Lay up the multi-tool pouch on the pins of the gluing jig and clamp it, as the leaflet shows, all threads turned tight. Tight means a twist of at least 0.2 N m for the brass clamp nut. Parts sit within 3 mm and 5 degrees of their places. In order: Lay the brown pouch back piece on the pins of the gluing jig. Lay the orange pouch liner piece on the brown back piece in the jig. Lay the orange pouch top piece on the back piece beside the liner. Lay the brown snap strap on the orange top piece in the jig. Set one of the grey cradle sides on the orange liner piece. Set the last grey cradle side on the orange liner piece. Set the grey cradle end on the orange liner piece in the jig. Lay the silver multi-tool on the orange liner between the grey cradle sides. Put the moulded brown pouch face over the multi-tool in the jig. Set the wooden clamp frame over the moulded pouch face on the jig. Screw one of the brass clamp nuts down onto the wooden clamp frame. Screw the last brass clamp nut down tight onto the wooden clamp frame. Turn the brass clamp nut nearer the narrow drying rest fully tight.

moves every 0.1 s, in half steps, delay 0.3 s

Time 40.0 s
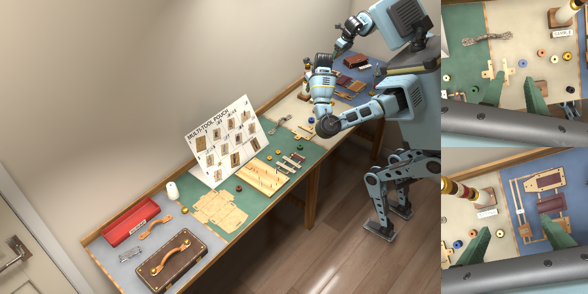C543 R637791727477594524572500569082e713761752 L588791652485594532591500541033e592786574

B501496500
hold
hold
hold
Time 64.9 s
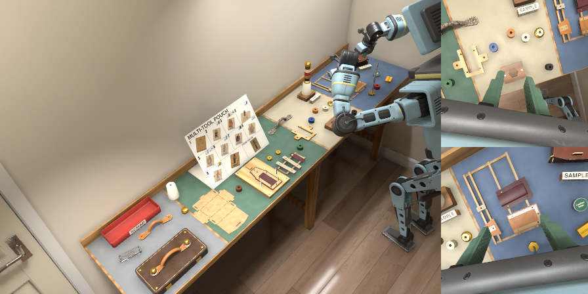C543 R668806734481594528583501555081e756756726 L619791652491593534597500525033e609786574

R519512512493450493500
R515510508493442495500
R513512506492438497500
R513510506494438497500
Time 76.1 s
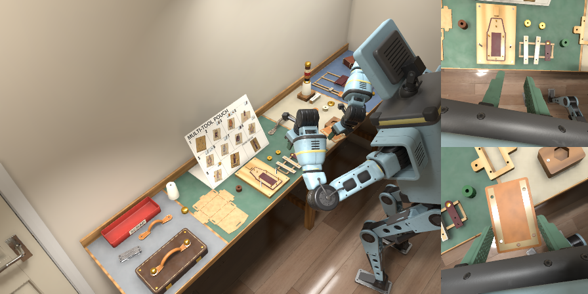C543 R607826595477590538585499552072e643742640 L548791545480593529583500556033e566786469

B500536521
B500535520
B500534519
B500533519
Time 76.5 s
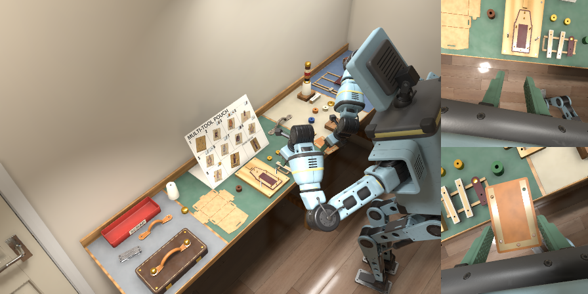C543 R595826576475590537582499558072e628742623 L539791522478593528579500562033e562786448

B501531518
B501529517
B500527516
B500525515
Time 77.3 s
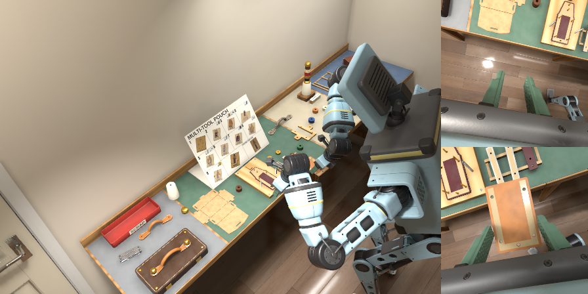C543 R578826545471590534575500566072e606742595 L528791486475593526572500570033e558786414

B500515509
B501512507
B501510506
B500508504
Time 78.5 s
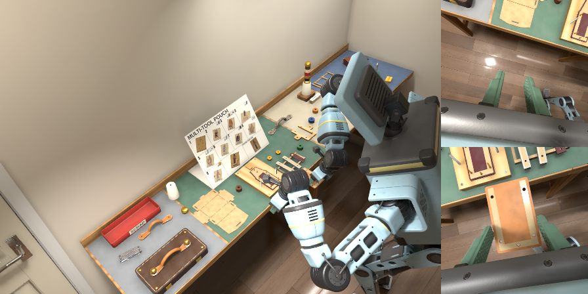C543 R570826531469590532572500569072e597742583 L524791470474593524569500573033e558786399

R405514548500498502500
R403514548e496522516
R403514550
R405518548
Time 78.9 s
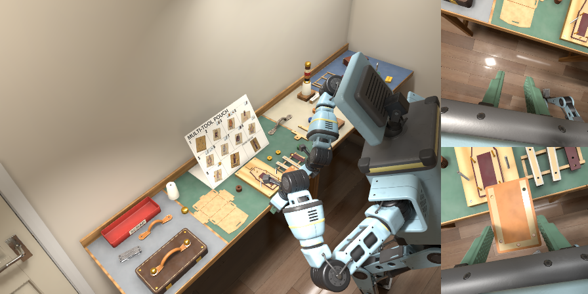C543 R553829540470590532572499569072e596747588 L524791470474593524569500573033e558786399

R414530544
R429540535502498502500
R457544521
R485542504
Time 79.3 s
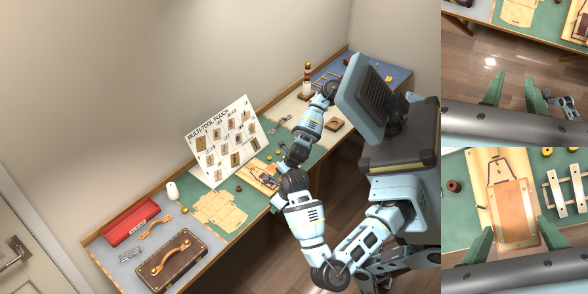C543 R533834550470590532572499569072e594755589 L524791469474593524569500573033e558786399

R498526498
hold
hold
hold
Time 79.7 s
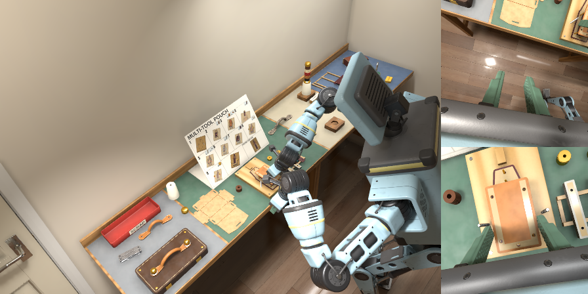C543 R527842552469589532571500570072e592761588 L524791469474593524569500573033e558786399

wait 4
R502502498500500498500
R502506496501498496500
R502510496
R502510498500498498500
R500512498
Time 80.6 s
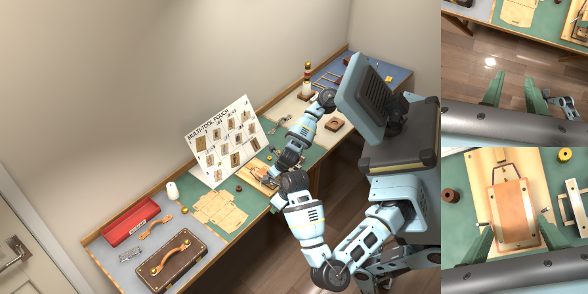C543 R527842552470590532571499570072e592762588 L524791469474593524569500573033e558786399

R500512500
R500512500
R500510500
R500510500
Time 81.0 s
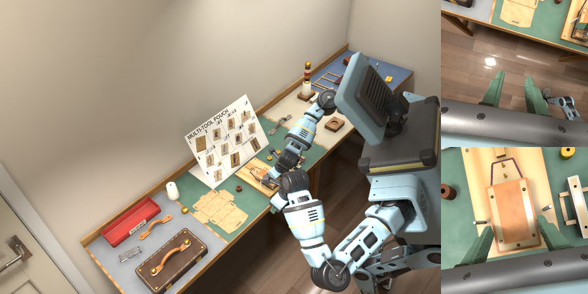C543 R528845551470590532570498571072e592764587 L524791469474593524569500573033e558786399

R500512500
R500512500
R500512500
hold
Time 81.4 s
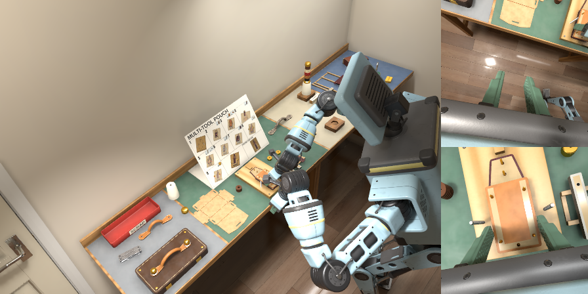C543 R528847551470590532570498571072e591765587 L524791469474593524569500573033e558786399

hold
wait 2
R500502502500500500510
R500502502500500500509
hold
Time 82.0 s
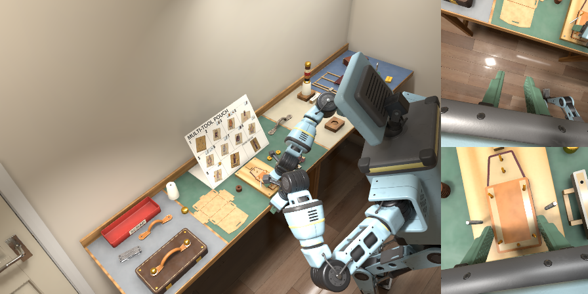C543 R528849551470590532570498571072e591766587 L524791469474593524569500573033e558786399

hold
R500494498
R500478498e502480498
R500458500
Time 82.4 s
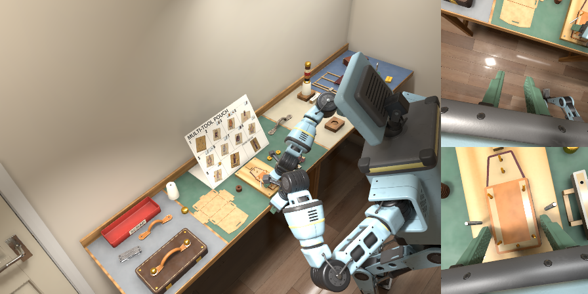C543 R528849552470590532570498571081e591766587 L524791469474593524569500573033e558786399

R504438501498498500500
R513426506498494498500
R536428517497484496500
R559436526495474493500
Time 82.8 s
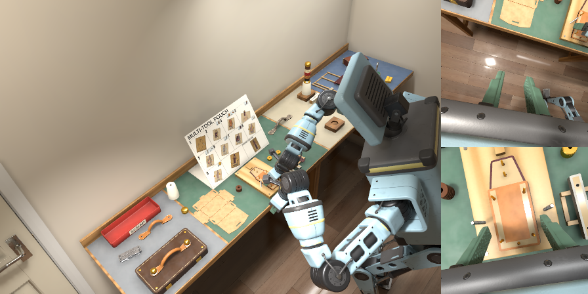C543 R528843552470590532570498571081e593760588 L524791469474593524569500573033e558786399

R570444533493470493500
R576450534493470493500
R574456534493472493500
R567462529493476493500e558472566
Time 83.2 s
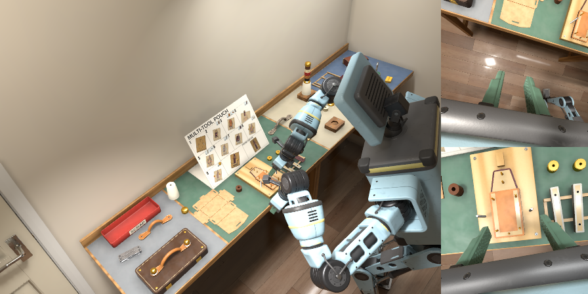C543 R535829555469591526561498579081e598751598 L524791469474593524569500573033e558786399

R552472523495484493500
R532482516
R513494508500498498500
hold
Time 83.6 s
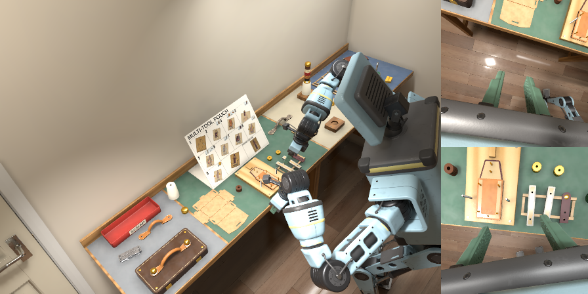C543 R550819562468594515544501590081e611744615 L524791469474593524569500573033e558786399

R500500500
hold
hold
B500499500
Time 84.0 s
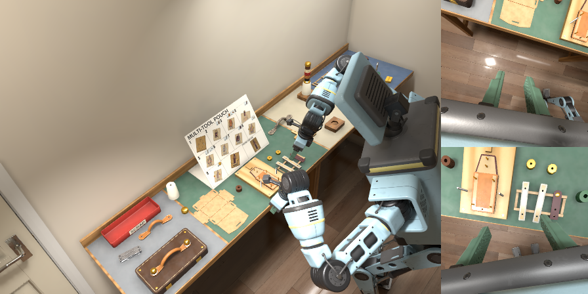C543 R554816565470594513541500591081e615742618 L524791469474593524569500573033e558786399

B500496500
B500494499
B500491498
B500489498
B499486498
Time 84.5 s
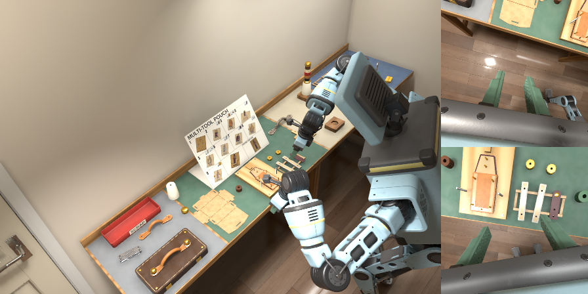C543 R555816565470594513541500591081e615742619 L524791470474593524569500573033e558786400

B499484497
R502500500 B500482497
B500480497
B500477496
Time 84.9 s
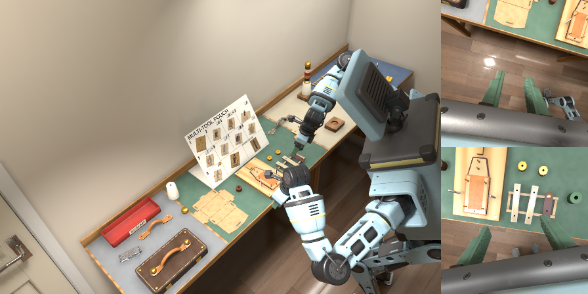C543 R558816572470594514541500591081e619742625 L527791477474593525569500572033e560786406

B499475495
B499474495
B499472496
B499470495
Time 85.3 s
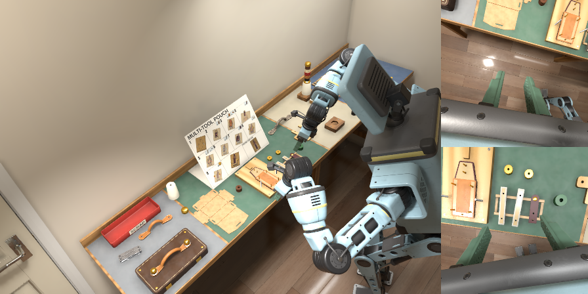C543 R563816582470594514543500591081e624742635 L530791487475593525570500571033e563786416

B499469495
B500468494
B500466494
B499464494
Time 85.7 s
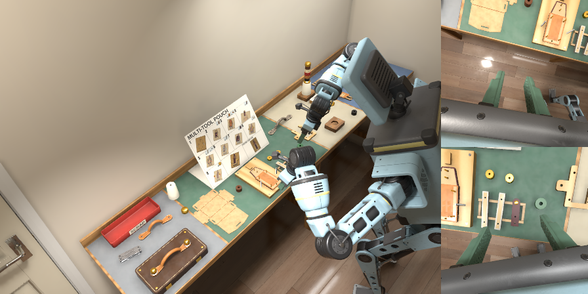C543 R570816595470594514544500590081e632742647 L536791501475593525571500570033e567786429

B499463494
B499463494
B499462493
B499461493
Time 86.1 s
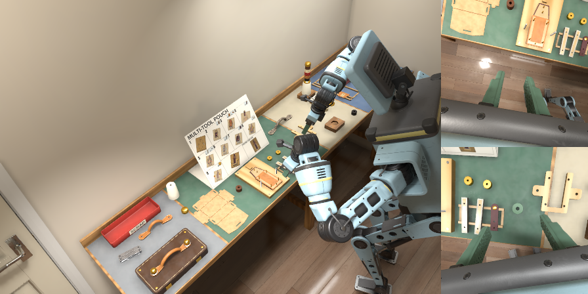C543 R577816609470594515545500589081e639742657 L541791515475594526572500569033e571786441

B499461493
B499460493
B499460493
B499460494
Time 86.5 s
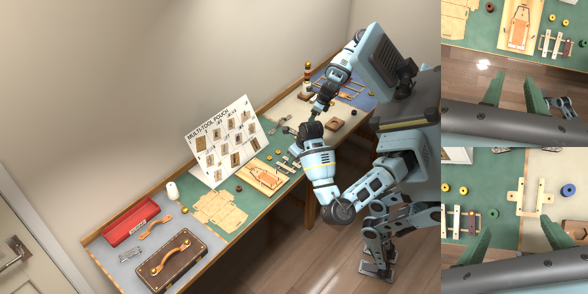C543 R586816625471594515547500588081e649742673 L549791533476593526574500568033e577786458

B499460494
B499460493
B499461493
B499461493
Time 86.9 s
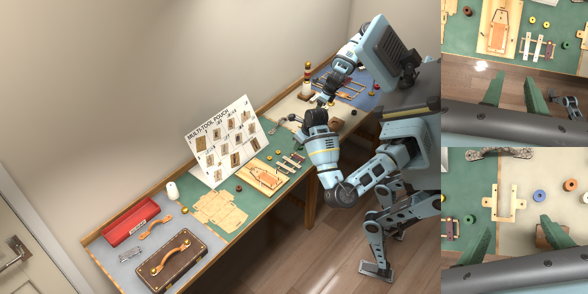C543 R597816643471594516549500587081e660742689 L557791551476593527575500566033e584786475

B499462493
B499463494
B499464494
B499465494
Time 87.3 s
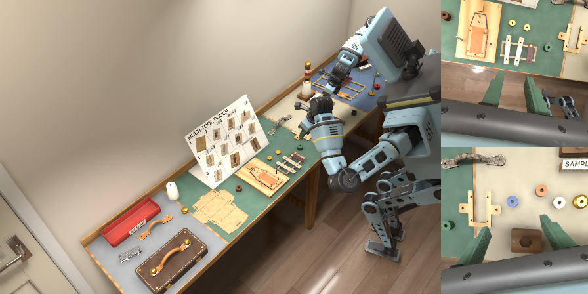C543 R607816660471594517551500586081e672742705 L566791569477593527576500564033e591786493

B499466494
B499467494
B499469495
B499470495
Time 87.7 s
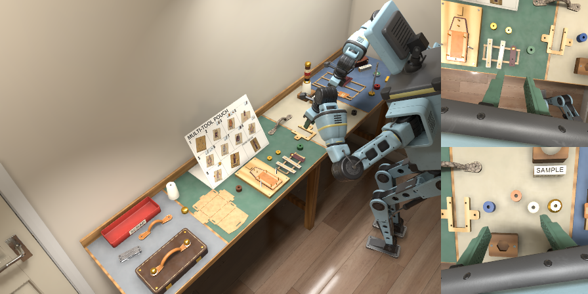C543 R617816675472594517552500585081e682742719 L574791585478593527578500563033e597786508

B499472495
B500474495
B500476496
B500478497
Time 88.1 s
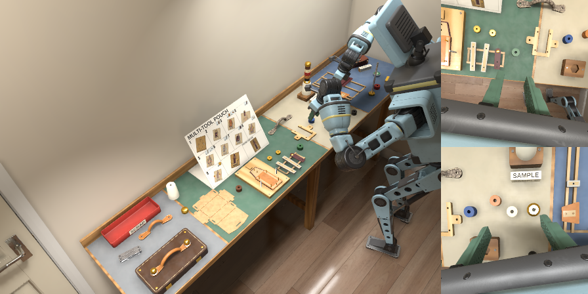C543 R627816689472594518554500584081e694742733 L582791600478593528579500562033e605786525

B499480497
B499482497
B500485497
B500487498
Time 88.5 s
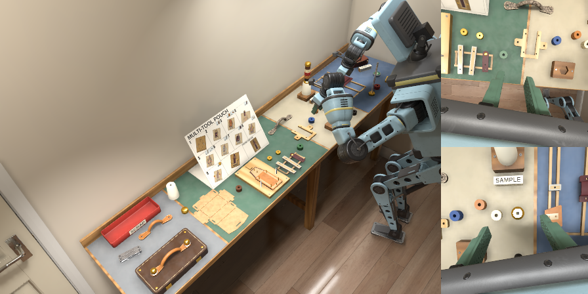C543 R633816699472594518555500584081e701742742 L587791610478594528579500561033e609786535

B500489498
B500491498
B500494499
B500497500
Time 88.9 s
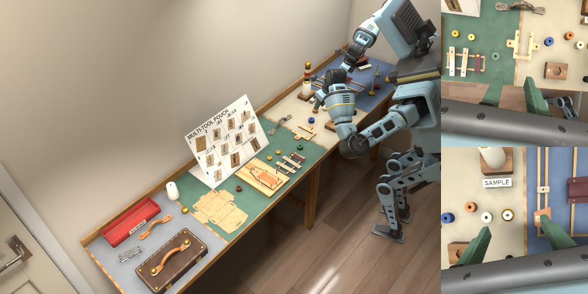C543 R636816704472594518555500583081e704742746 L590791615479594528580500560033e612786539

hold
hold
hold
hold
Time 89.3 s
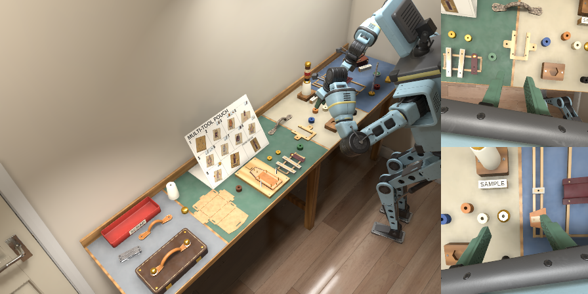C543 R638816706472594518556500583081e706742749 L592791617479593528580500560033e613786542

R509514509500488498486
R516526518499472496500
R521534523497454492500
R521534525497442492500
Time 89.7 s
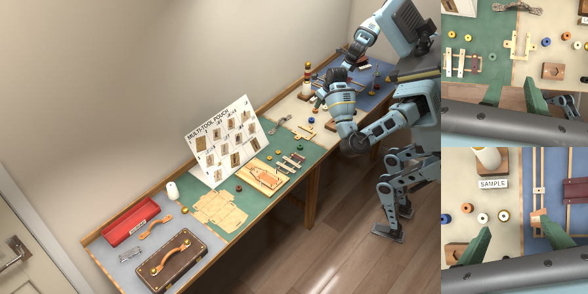C543 R638816706472594518555500584081e706742749 L591791617479593528580500560033e613786542

R521534523497436494500
R520534521497434496500e540528533
R520536521496434498500
R518536518498434502500
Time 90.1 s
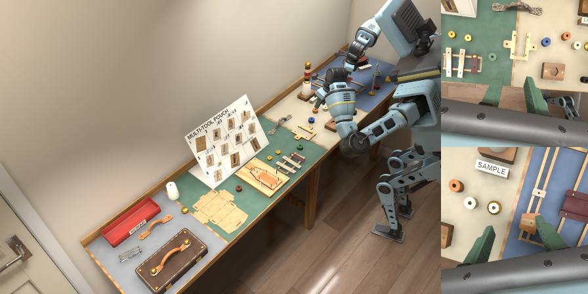C543 R643825711473596504515500599067e715750758 L591791617479593528580500560033e613786542

R516540516498434504500
R513542512497434506500
R509544507495434507500
R506544503495438509500
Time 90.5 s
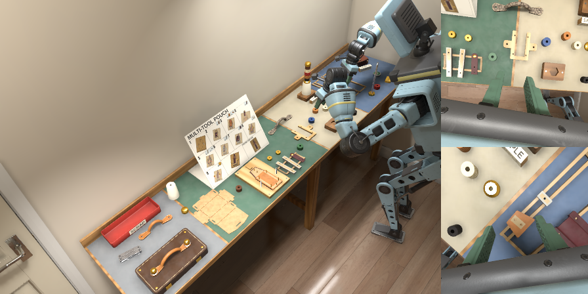C543 R647833715475596488466502594067e723758764 L592791617479593528580500560033e613786542

R504544501497452508500e507532507
R504540501499468506500e500522502
R502524500499484504500
hold
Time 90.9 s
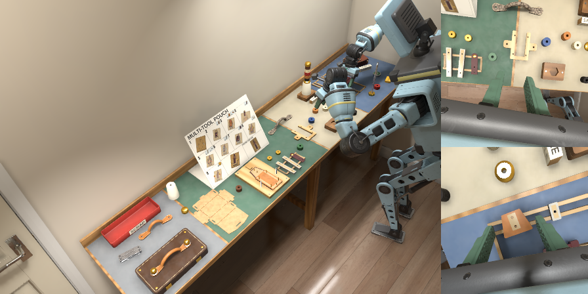C543 R648842716478594474429502570067e726768767 L592791617479593528580500560033e613786542

hold
R500498500500500500500
hold
R500502500
R501510496
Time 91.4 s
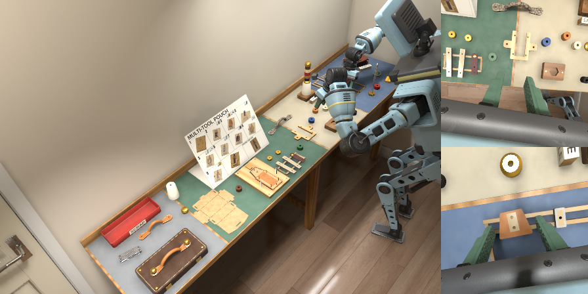C543 R649845716478594472424501565067e726769767 L591791617479593528580500560033e613786542

R503518490
R503522492
R501522496
R500520500
R500514502
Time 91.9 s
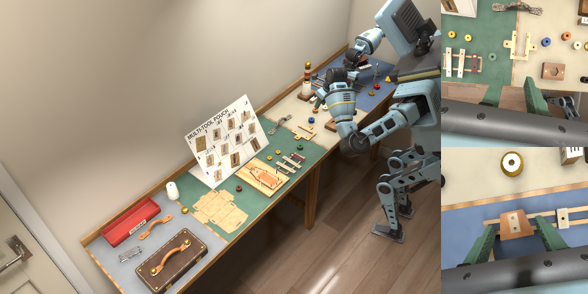C543 R649848715478594472424501565067e725771767 L591791617479593528580500560033e613786542

hold
R500502500
hold
hold
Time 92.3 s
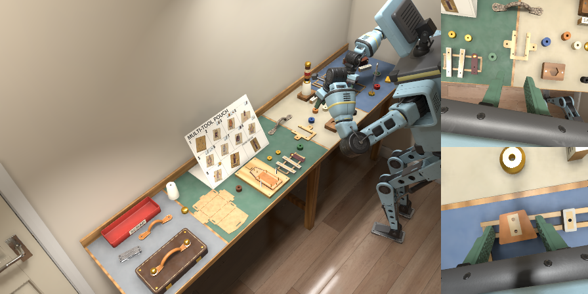C543 R649851715478594472424501565067e725772767 L591791617479593528580500560033e613786542

R500500500500498500486
hold
R500500500500500500500
hold
R502490500
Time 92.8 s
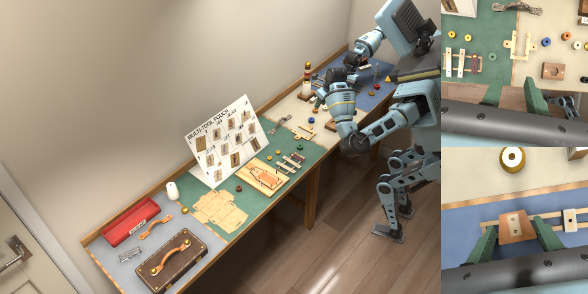C543 R649851715478593472424501564055e725773767 L591791617479593528580500560033e613786542

R500470500500502500500
R498454500501516496500
R494446497503538490500
R493448493506554487500e481446488
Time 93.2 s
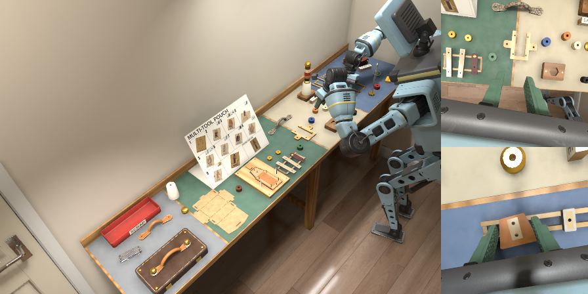C543 R649850715478593472424501565054e725772767 L591791617479593528580500560033e613786542

R489456491506562487500
R486464486505564489500
R484470484505566491500
R480472481505568495500e458460468
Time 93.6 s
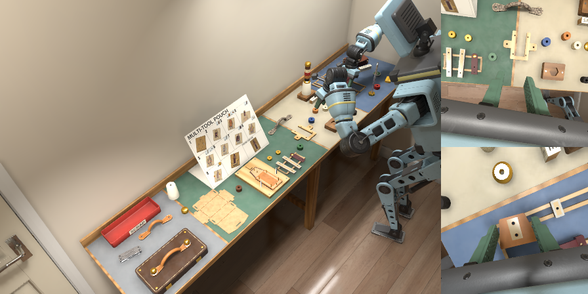C543 R647838714478596484452504588054e722762764 L591791617479593528580500560033e613786542

R479476477504568497500
R477482475506566499500
R475486475506566501500
R473488474505566505500
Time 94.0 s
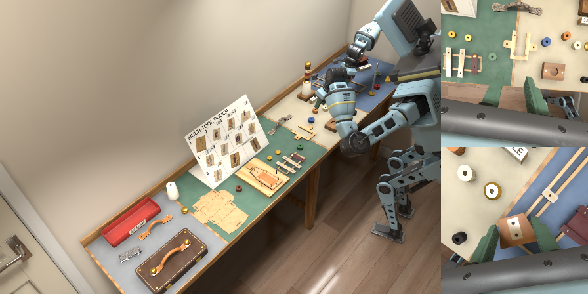C543 R643832710478598499501501600054e713754758 L592791617479593528580500560033e613786542

R475488473505568507500e450478449
R475488473507568509500e450478445
R473488472507566511500e453480444
R474488470507556511500
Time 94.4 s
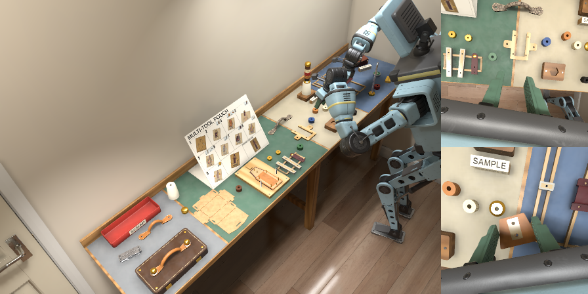C543 R638829704479597514549498587054e702749748 L591791617479594528580500560033e613786542

R475490471505540509500
R483492478501524506500
R491496489499510504500
hold
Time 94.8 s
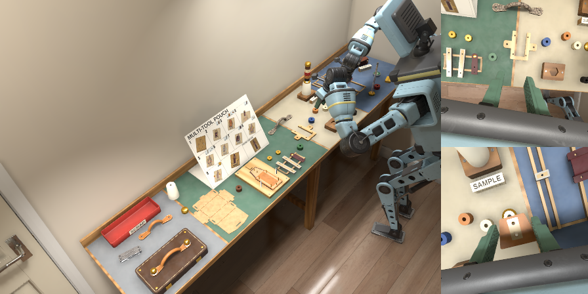C543 R633827697481594527580499560054e692746737 L591791617479593528580500560033e613786542

hold
hold
hold
hold
R500500502
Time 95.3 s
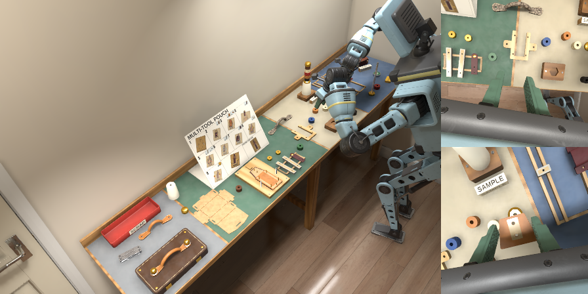C543 R632826696480594528582500557054e691746735 L592791617479593528580500560033e613786542

hold
hold
hold
R500500500500500500493
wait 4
